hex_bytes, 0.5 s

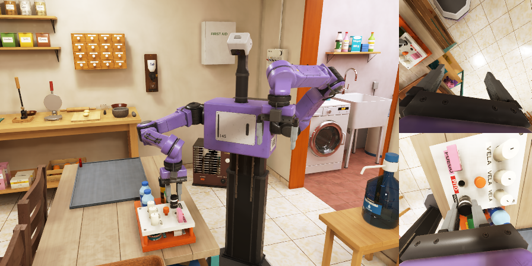R -100 572 1050, -1 100 1, -96 -1 -29, 30. L 243 304 912, 0 100 0, 90 0 -44, 94. Base. Camera 1534, 0 29 96, 100 0 0

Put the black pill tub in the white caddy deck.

800806837800800800B56800800800800800800000800800800
